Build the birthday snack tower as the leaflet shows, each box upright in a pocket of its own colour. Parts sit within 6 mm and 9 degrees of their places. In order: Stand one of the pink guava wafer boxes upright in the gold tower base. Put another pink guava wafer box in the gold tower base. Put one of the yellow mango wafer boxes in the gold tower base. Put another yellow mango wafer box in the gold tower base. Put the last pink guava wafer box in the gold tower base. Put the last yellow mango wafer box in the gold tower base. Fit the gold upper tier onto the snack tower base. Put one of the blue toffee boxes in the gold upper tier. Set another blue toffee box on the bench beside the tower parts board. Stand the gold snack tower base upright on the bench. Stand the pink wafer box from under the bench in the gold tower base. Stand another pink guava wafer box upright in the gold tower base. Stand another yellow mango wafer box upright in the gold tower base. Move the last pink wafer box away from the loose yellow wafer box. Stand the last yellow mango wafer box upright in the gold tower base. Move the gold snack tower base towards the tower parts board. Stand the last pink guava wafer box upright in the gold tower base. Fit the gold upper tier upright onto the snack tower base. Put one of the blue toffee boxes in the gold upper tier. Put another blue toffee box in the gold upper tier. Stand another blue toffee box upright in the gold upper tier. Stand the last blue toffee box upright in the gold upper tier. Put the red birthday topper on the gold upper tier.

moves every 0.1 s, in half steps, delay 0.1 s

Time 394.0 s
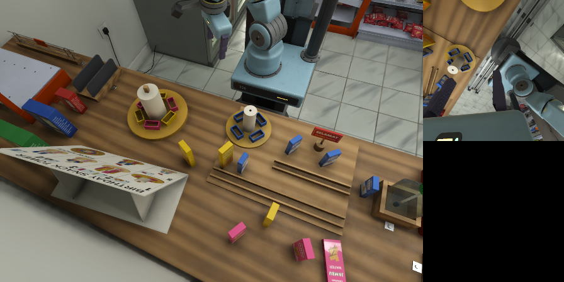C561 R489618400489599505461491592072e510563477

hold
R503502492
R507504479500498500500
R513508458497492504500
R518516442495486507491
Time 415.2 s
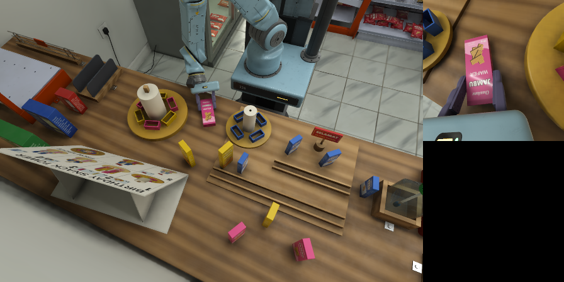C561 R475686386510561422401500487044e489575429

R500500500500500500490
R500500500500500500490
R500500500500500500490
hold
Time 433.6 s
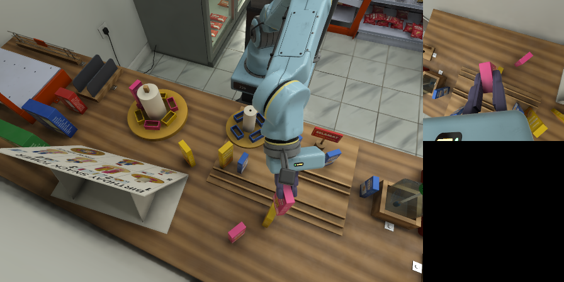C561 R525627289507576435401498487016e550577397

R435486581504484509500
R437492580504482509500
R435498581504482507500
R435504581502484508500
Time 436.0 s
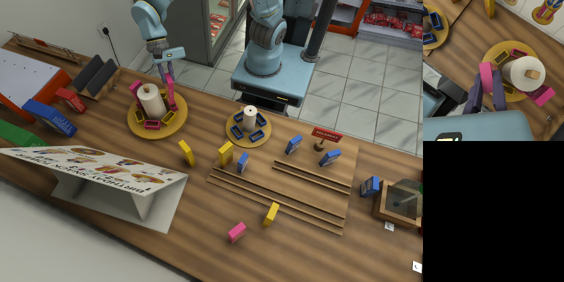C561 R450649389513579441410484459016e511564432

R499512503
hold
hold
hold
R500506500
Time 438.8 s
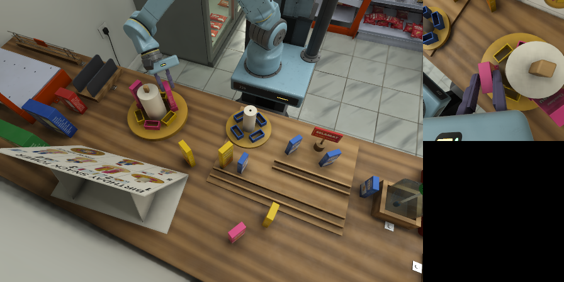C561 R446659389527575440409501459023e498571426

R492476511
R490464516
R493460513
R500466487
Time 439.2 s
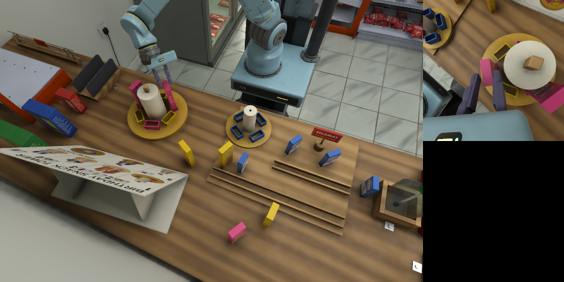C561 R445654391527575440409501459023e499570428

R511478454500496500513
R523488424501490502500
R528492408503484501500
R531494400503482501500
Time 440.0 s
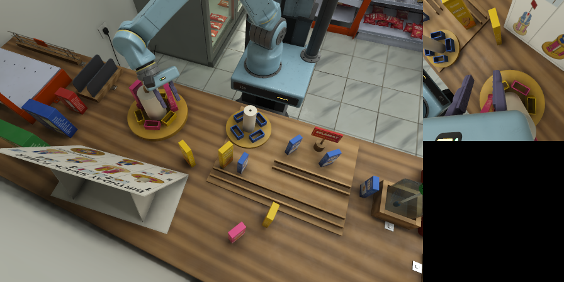C561 R454648361536577448417500444036e503573416

R520512414500490500500
R516510434500496500500
R513506454
R507502474
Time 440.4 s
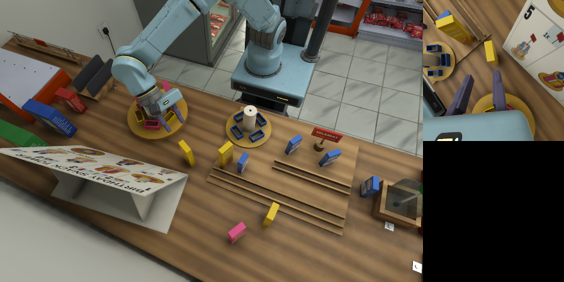C561 R458651342540578452422501437036e502579406

R503502487
hold
R501500497
hold
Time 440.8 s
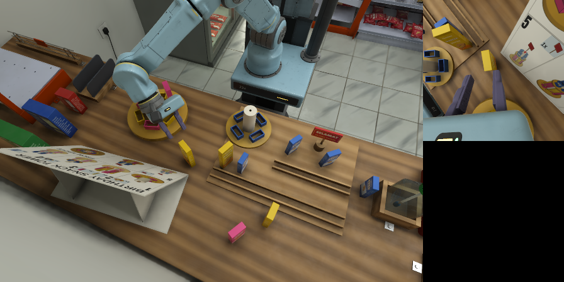C561 R459651338539578451422500438036e503580404

R500500500
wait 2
R504508498
R508518494
R513530487
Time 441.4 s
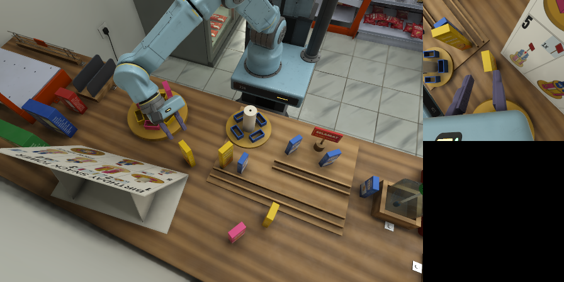C561 R460652338539578451422500438036e503580404

R516536483
R518538482
R517536485
R516528488
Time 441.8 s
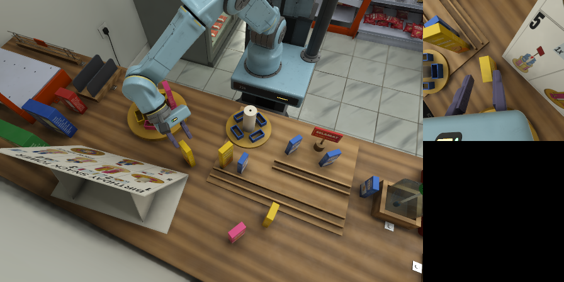C561 R463660335539578451422500438036e503582401

R513518494
R508510498
hold
hold
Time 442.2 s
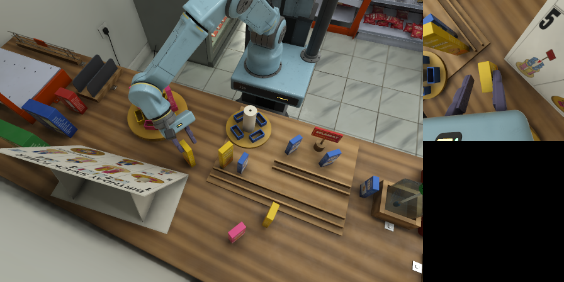C561 R465664333539578451422500438036e504583399

R500500500500500500464
hold
hold
hold
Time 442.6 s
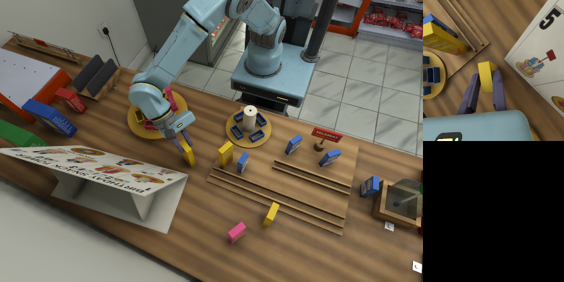C561 R465664333539578451422500438018e504583399

hold
hold
hold
hold
R500488500
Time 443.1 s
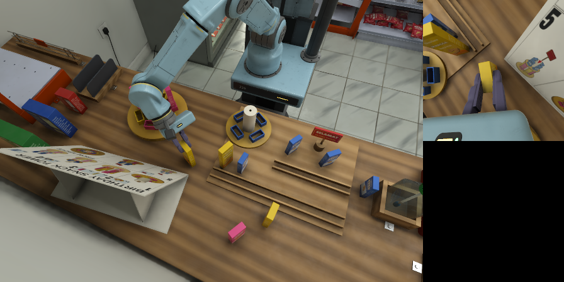C561 R465664333539578451422500438016e504584399

R500474500
R497458504
R492452506
R475450517499502498500
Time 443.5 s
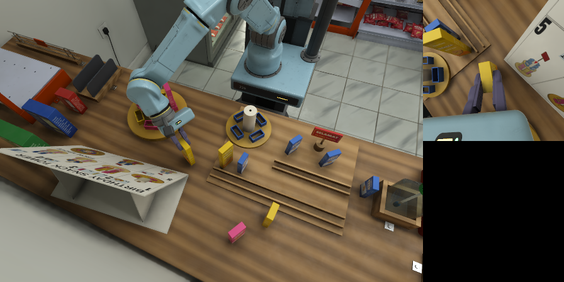C561 R465659333539578451422500438016e505582401

R455450531501506497500
R435454544502508495500
R426462548501510493500
R418470550500512491500
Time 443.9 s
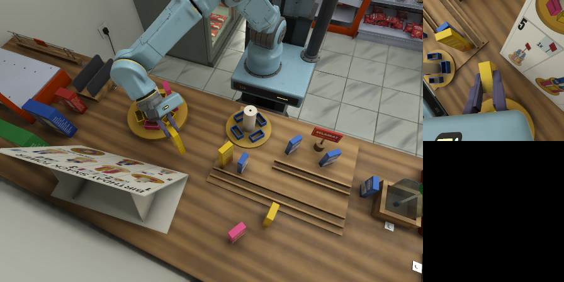C561 R456648340539578450420502441016e501580405

R414474552500512491500
R412482553500512491500
R416490555500512491500
R418496561500512491500
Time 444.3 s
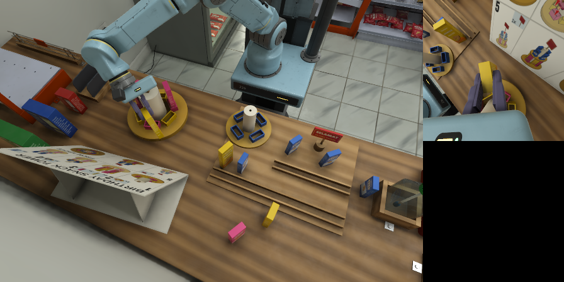C561 R438642351540575447415508448016e490584410

R421502566500514491500
R428512571500512491500
R439520570499510494500
R452530564
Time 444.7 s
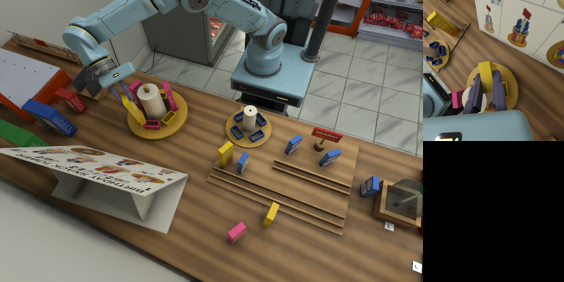C561 R421642365539573444411514456016e478589416

R470534548499502498500
R485534528
R495530512
R501520502
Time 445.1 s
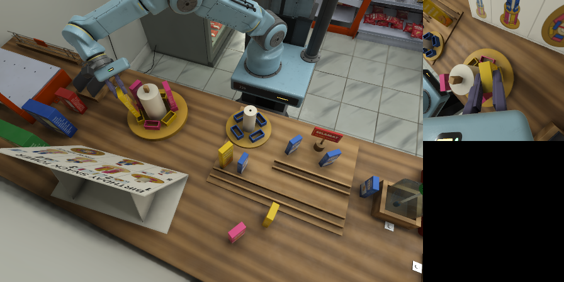C561 R413649376539571442410516459016e471593421

R500512500
hold
hold
hold
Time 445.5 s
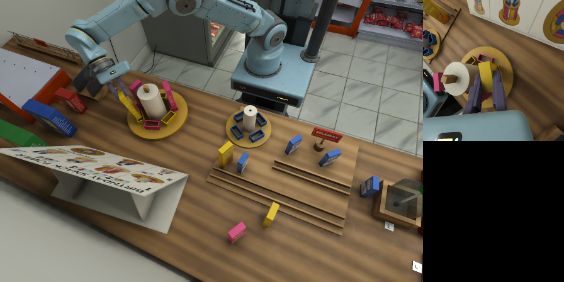C561 R413652376539571442410516459016e471594421

R502506499
R503512501503500501500
R501512502
R498506501
R495504503
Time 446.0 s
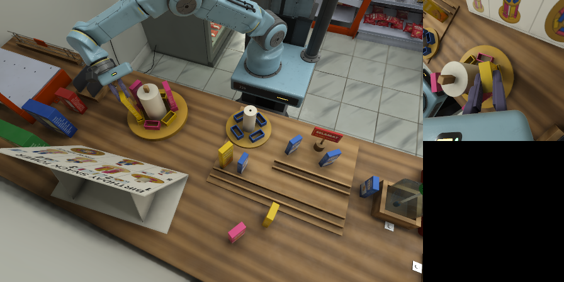C561 R414654376539572443410516459016e471594420

R495504503
R504506500499500507500
R513508500501500515500
R518512500502500521500e539470483
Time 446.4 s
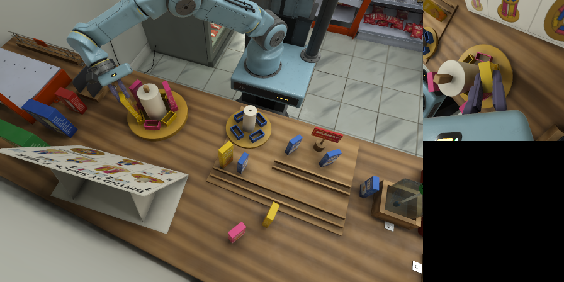C561 R413655377538573443410514459016e471594420

R517516498502500521500
R514516497501500515500
R509512500500500509500
R504508500
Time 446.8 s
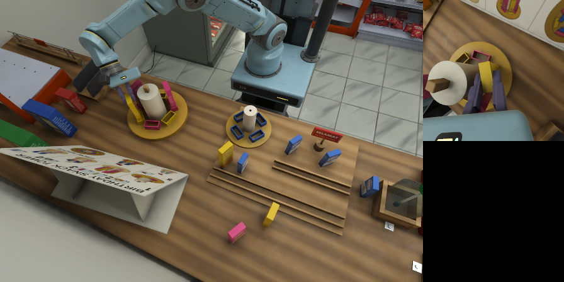C561 R417658376527578443409501459016e478589417

R502504499
hold
hold
R500502500500500500510
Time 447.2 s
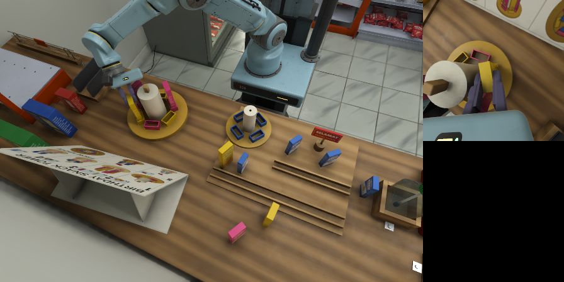C561 R417659376526578443409500459016e479588417

R500502500500500500507
hold
hold
hold
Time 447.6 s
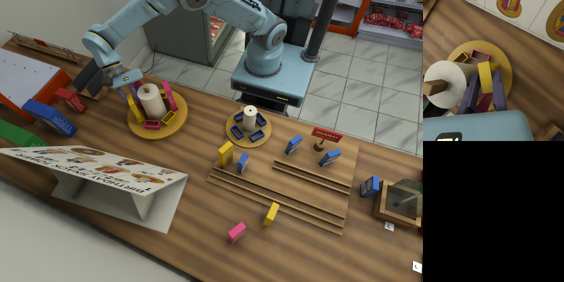C561 R417659376526578443409500459023e479588417

hold
R496488504
R492474511
R490464516
R495460512
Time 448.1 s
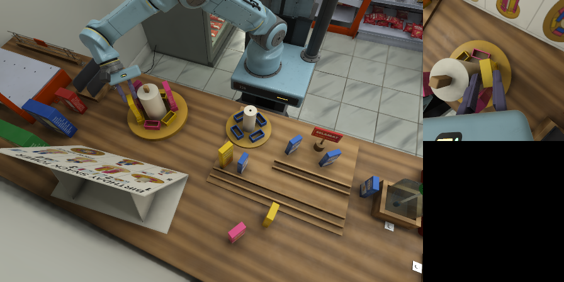C561 R416656378526578443409500459023e479588418

R511468490
R530480465497502499513
R549492442496504497500
R561496430494510496500
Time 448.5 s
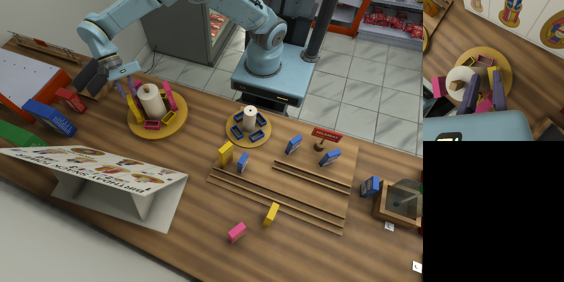C561 R420650374526577442408500460026e482585418

R565498425489516496500
R569500423487520495500
R568502426485522496500
R573502426485524496500
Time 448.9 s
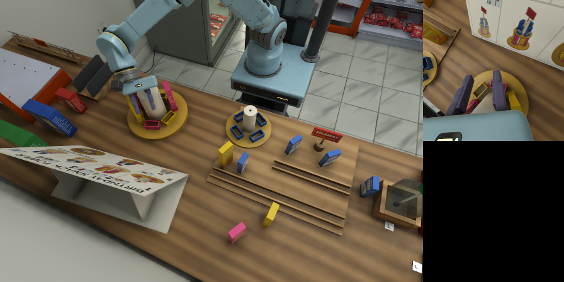C561 R434650357520571433404500472036e493579414

R571500431485524496500
R574502432483524497500
R575504436484524499500
R579502439486524498500e564482490
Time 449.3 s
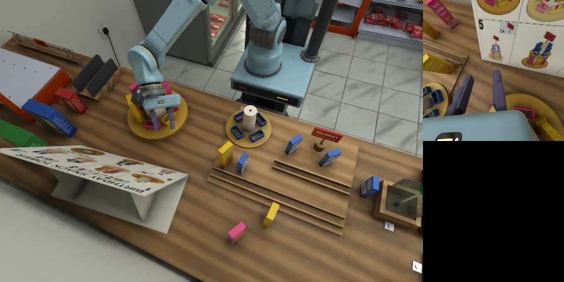C561 R450650342508562422401499490036e506574411

R580500440488524499500
R581502442491526500500
R582502446496528500500
R582502448500528500500
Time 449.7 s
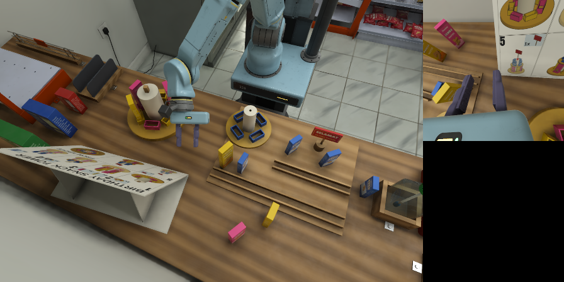C561 R468651329493556417400500509036e520571409

R584502449504528500500
R583502452510528497500
R583502452513528496500
R581500455515526495500
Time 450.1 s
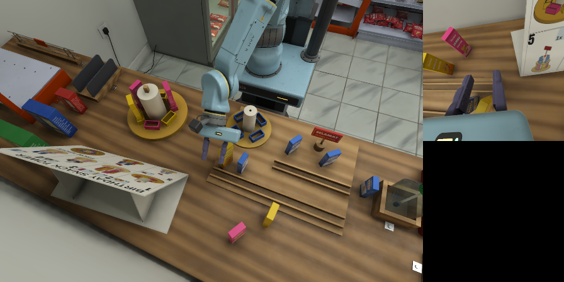C561 R486651318477560424404500529036e535569408

R573500459515522495500
R566498463513520496500
R573498459515516495500e484506490
R585496456516510492500e483512479
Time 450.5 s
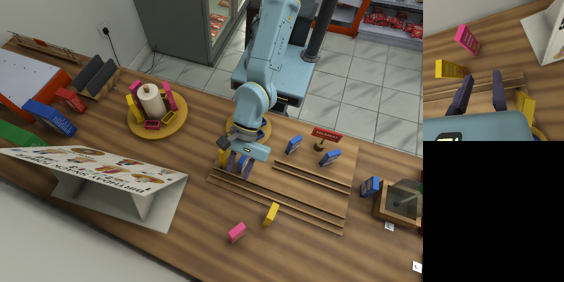C561 R502652309467569435411500545036e540570407

R588496452516504492500e495518471
R585498451513502494500
R570500456509500496500
R551500468
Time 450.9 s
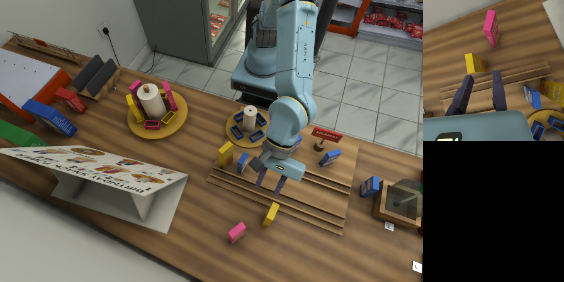C561 R520651299469577444412500548036e539573401

R533500477
R520500486
R508500494
hold
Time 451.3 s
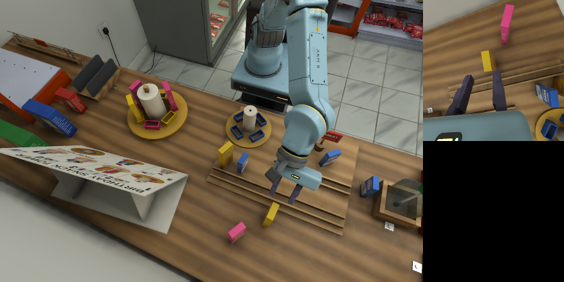C561 R527651294470578445412499548036e541576397

hold
hold
R498508496500502500500
R496518491
R494530483
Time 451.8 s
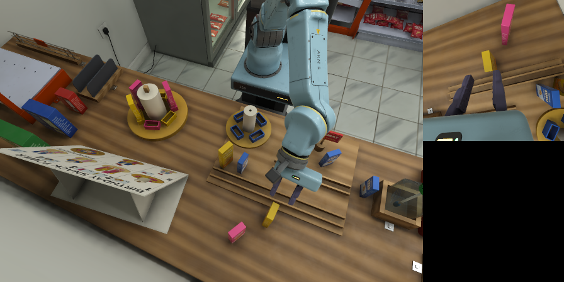C561 R527652294469578445412500548036e541577396

R489536479
R488540477
R492536479
R496526484
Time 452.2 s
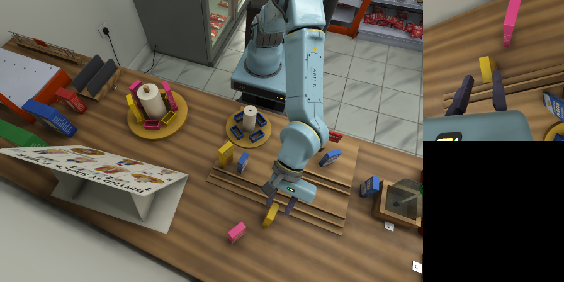C561 R525660289469578445412499548036e541582390

R500520487
R500510491
hold
hold
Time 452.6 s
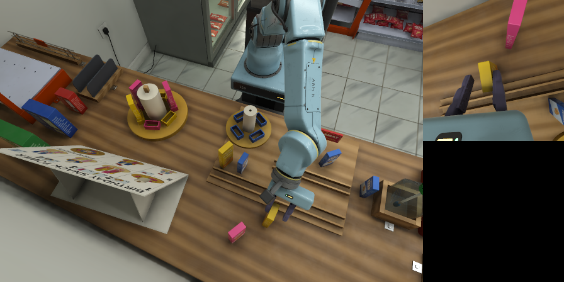C561 R525664287469578445412499548036e541585387

R500500500500500500464
hold
hold
hold
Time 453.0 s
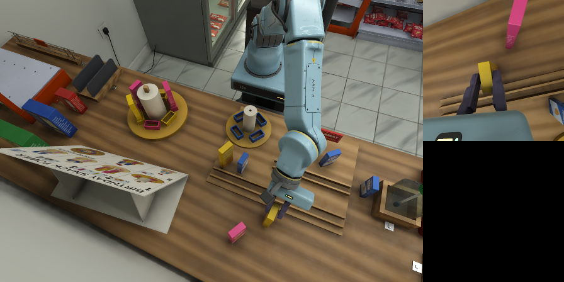C561 R525664287469578445412499548018e541585387

hold
hold
hold
hold
R500486500
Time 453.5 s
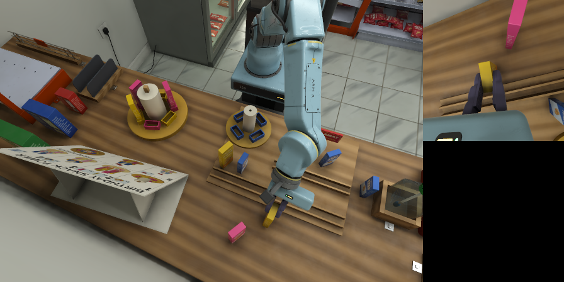C561 R525664287469578445412499548016e541585387

R500474500
R497462504e478486515
R490460507e469484518
R471462519e469478527
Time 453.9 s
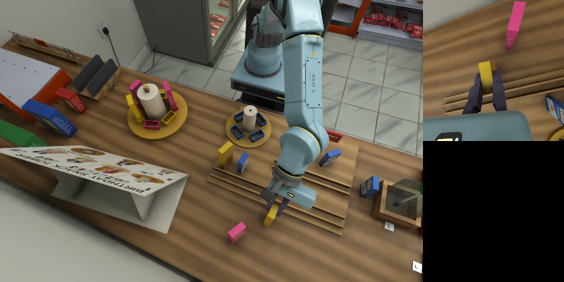C561 R525659287469578445412499548016e539583388

R453472530498498501500
R434480542496496502500
R418484552496494502500
R416490555496492502500
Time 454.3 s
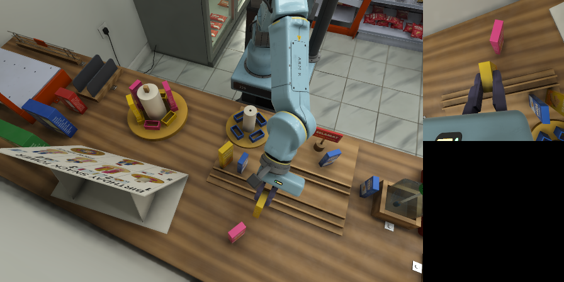C561 R515652293469577444412499547016e532578396

R415494558495492503500
R418498559495492503500
R420500560496494502500
R418502563496494502500
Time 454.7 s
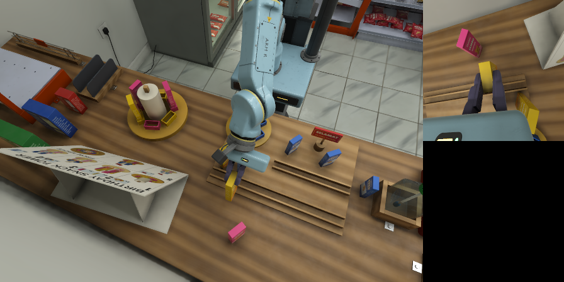C561 R497651305472574439409499542016e523572406

R421502566
R425502569502502504500
R426502572504506504500
R429500578509508504500
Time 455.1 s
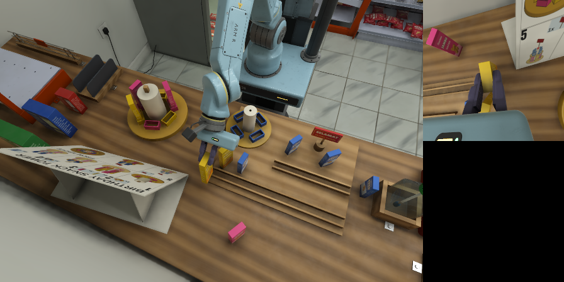C561 R479651320472573438408498540016e515568417

R429498582511510504500
R435498586513512503500
R441496587513514503500
R445494588513516503500
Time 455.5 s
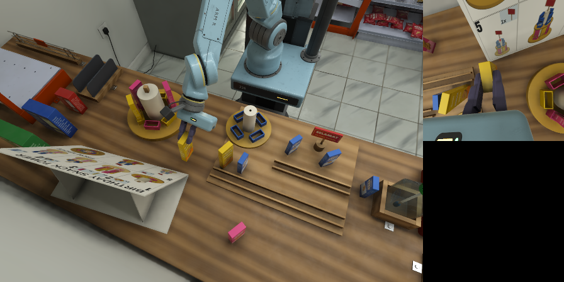C561 R464651338465576445411493546016e510566427

R447492591513516503500
R451490594513514503500
R452490593512512501500
R461494579509508500500
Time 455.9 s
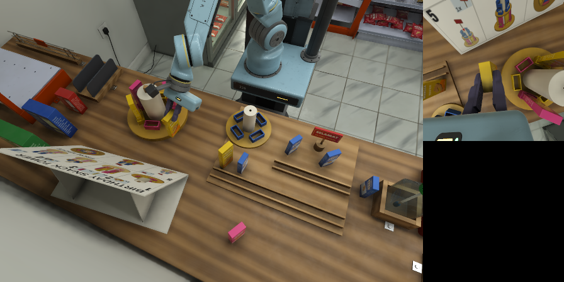C561 R453649357458580456417486554016e510563437

R470500562504504500500
R484510539503502501500
R491516522
R496516506
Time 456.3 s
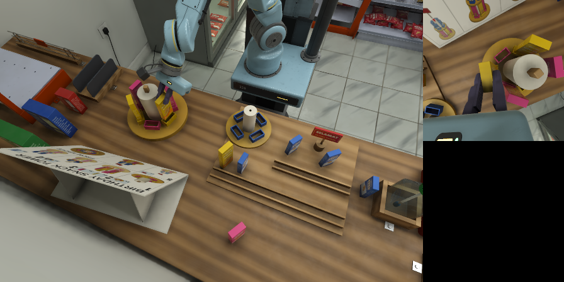C561 R446649372456581462419484557016e511561444

R498510501
hold
hold
R500500500
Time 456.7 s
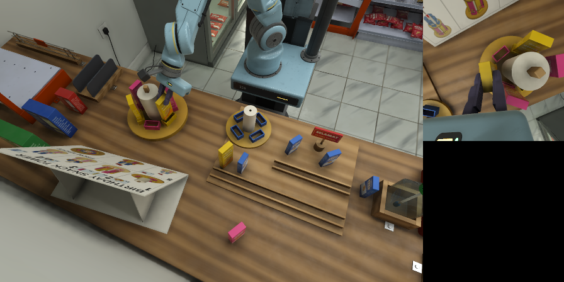C561 R446652372456581462420483557016e510562443

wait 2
R501506502
R503510501
R502510499
R501506497
